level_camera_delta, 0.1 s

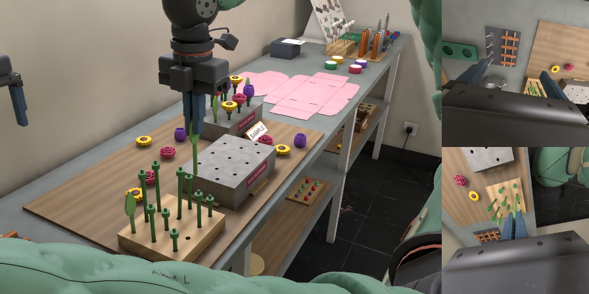R -44 308 658, 0 100 0, 86 0 -52, 4. L -389 305 626, 0 100 0, 58 0 82, 110. Camera 565, 0 47 88, 100 0 0

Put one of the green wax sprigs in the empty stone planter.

R515509541500500500496 L501499499500500500500
